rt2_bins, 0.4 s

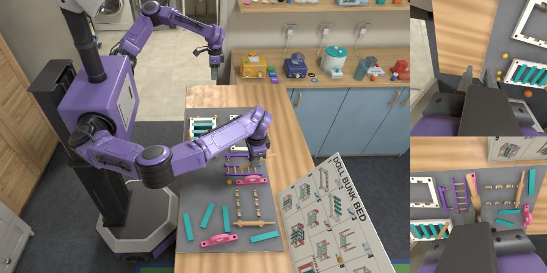R 608 -215 173, 7 2 -100, 14 -99 -1, 15. L 481 320 190, 0 -1 -100, 1 -100 1, 29. Base. Camera 433 -802 926, 0 69 -72, 100 -1 -1

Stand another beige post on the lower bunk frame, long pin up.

0 128 203 131 137 76 144 255 128 128 128 128 128 128 177 128 128 128
